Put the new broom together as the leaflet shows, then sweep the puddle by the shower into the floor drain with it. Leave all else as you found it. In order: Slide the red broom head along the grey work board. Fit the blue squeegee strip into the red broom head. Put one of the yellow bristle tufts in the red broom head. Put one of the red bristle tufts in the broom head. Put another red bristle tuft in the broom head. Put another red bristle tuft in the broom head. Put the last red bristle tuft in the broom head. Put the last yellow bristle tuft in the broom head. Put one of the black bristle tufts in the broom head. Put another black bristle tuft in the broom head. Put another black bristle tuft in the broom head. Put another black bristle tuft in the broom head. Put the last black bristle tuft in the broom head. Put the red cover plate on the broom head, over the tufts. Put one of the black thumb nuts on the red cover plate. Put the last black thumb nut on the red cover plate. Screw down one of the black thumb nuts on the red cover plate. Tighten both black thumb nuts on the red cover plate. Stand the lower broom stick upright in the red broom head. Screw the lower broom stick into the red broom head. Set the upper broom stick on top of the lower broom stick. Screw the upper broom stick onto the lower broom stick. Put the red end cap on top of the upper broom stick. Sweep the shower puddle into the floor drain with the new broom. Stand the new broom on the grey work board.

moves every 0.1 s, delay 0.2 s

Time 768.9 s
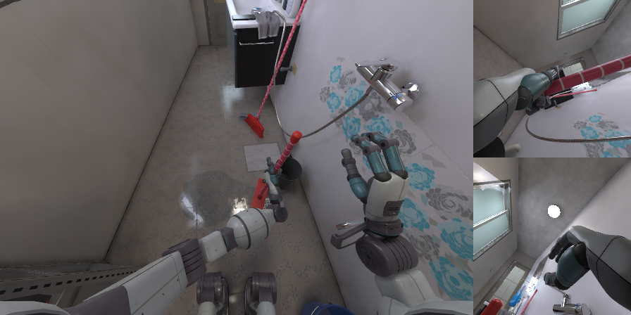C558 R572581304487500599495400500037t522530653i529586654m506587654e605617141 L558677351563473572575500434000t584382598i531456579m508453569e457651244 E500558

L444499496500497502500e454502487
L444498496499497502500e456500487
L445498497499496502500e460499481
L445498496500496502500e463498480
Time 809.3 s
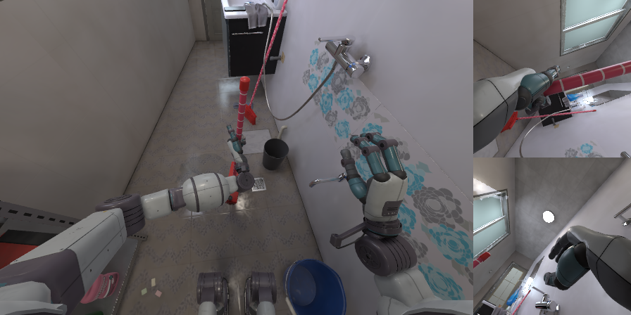C558 R572581304487500599495400500037t522530653i529586654m506587654e605617141 L513643377557472577579494439000t584382598i531456579m507452568e408630276 E500558

L491472489499513500500
L496485495
hold
hold
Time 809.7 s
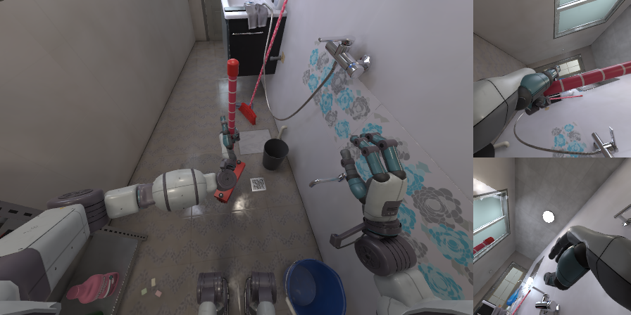C558 R572582304487500599495400500037t522530653i529586654m506587654e605617141 L508628369573470562563492423000t584382598i531456579m507452568e388619276 E500558

hold
L500498500500500502500
L500498500500500503500
hold
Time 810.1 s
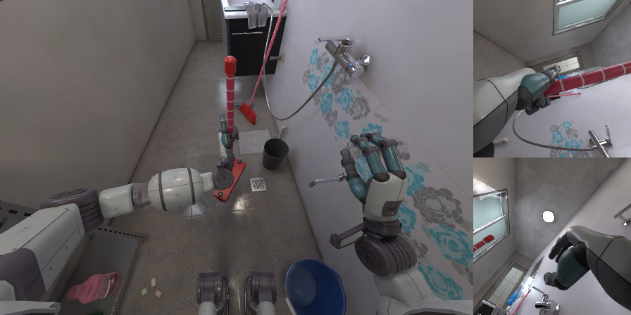C558 R572582304487500599495400500037t522530653i529586654m506587654e605617141 L508627369574469560561492421000t584382598i531456579m507452568e386618275 E500558

L500498500499501503500
hold
hold
L500499500
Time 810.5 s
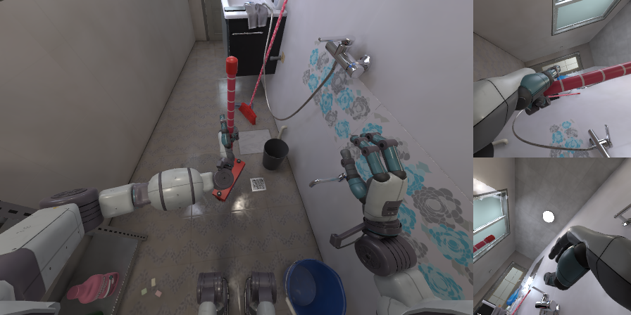C558 R572582304487500599495400500037t522530653i529586654m506587654e605617141 L508627369574470560561494421000t584382598i531456579m507452568e386617276 E500558

hold
hold
hold
L500498500499499503500
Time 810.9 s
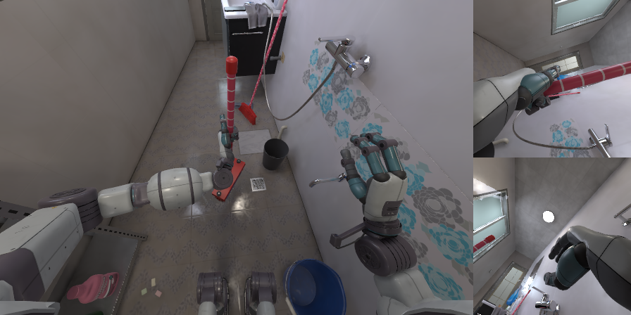C558 R572582304487500599495400500037t522530653i529586654m506587654e605617141 L508627369575470559561494421000t584382598i531456579m507452568e386617276 E500558

R500499499 L500497500
R500495500e497499500 L501493500499500502500e502506488
R500489500e494496500 L501488501e504509477
R500483499e493492500 L500482500e506506473
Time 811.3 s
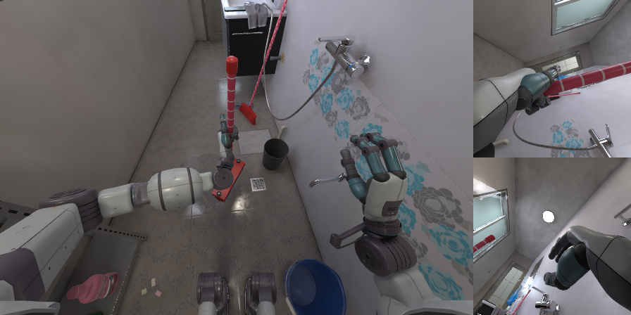C558 R572581304487500599495400500037t522530653i529586654m506587654e605617141 L508627369574471560561494421000t584382598i531456579m507452568e386617276 E500558

R500479499e493488500 L500477500e506500475
R500475499e493487500 L500473499e507497476
R500473500501500500500e494487501 L500471500e507494479
R500475499e495485501 L500474500e506490484
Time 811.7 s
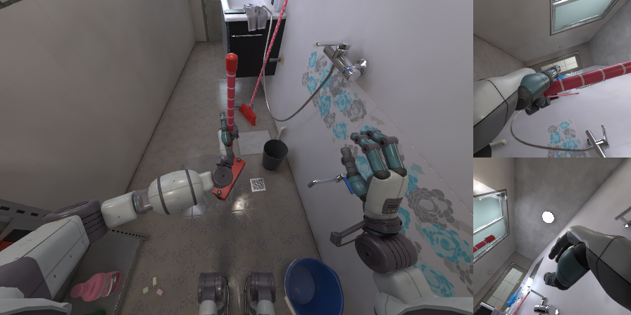C558 R572580306487500599495400500037t522530653i529586654m506587654e602619143 L508625371575470560561494421000t584382598i531456579m507452568e389626265 E500558

R500476500e496484501 L500474500500500502500e507488487
R500477500e496483500 L500475500e507486488
R500476500e497483501 L500474500e507485489
R500477499e497482500 L500476500e506483491
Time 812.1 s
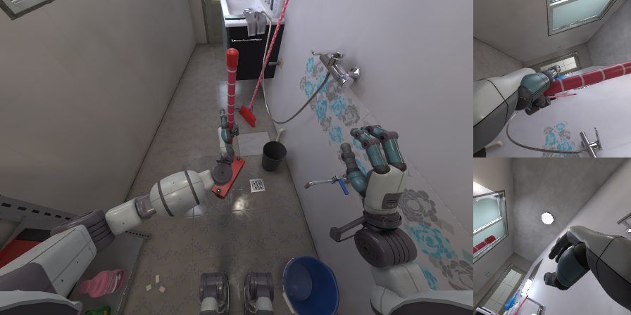C558 R572579308487499599495400499037t522530653i529586654m506587654e600622146 L508624373575470559561494421000t584382598i531456579m507452568e392631260 E500558

R500477499e497482500 L500476500e506483491
R500478499e497482500 L500475500e506482491
R500477499501500500500e498482501 L501474500e507482491
R500478499e498482501 L500476500e507480491
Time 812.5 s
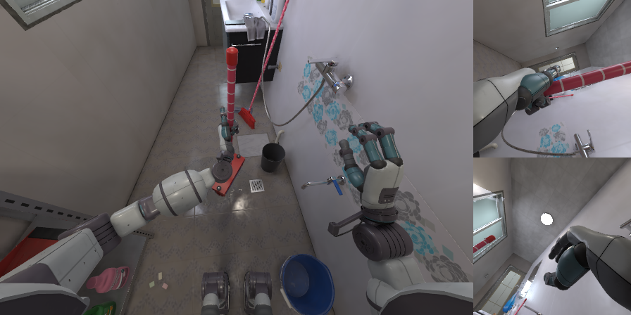C558 R572579311487499599495400499037t522530653i529586654m506587654e599625149 L508624377575470559561495421000t584382598i531456579m507452568e394635259 E500558

R500477500e498482501 L500476500500500502500e507479491
R500476500e498482501 L500475500e507478491
R500476499e498482500 L501474500e508478491
R500477498e498482500 L500475500e508478490
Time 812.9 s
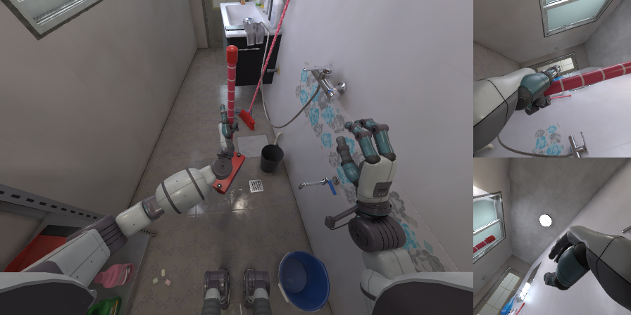C558 R572581315487498599495400498037t522530653i529586654m506587654e599629153 L508625380575469559561495421000t584382598i531456579m507452568e396638260 E500558

R500477499e498483500 L500476499e508479489
R500478499e498484501 L500477499e509479489
R500479499e498484501 L500477499e510480488
R500480499e499485500 L500480499e511480487
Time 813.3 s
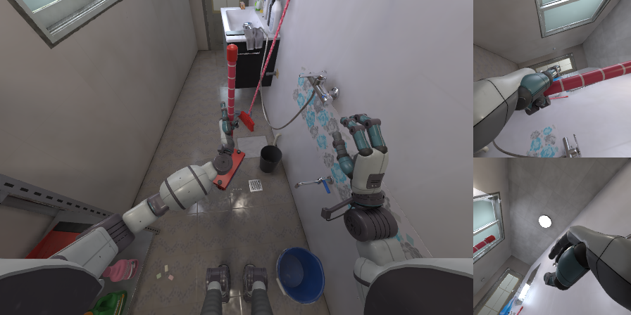C558 R572582321487498599495400497037t522530653i529586654m506587654e598634159 L508626387575469559561495421000t584382598i531456579m507452568e400641261 E500558

R500482499e499486500 L500482499e513482485
R501486499499500500500e498488499 L501488498498500503500e515483484
R500492500e498491499 Le515488483
R500499500498500500500 L501502497497499502500e514498484
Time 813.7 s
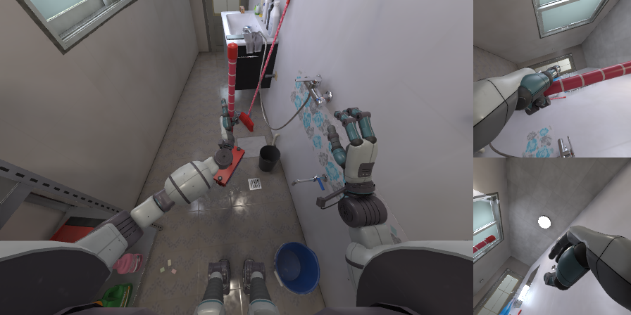C558 R572585330487498599495400497037t522530653i529586654m506587654e597639168 L508629395575469559561495421000t584382598i531456579m507452568e405645264 E500558

R500504500 L500506498e509504488
hold
L499493501
hold
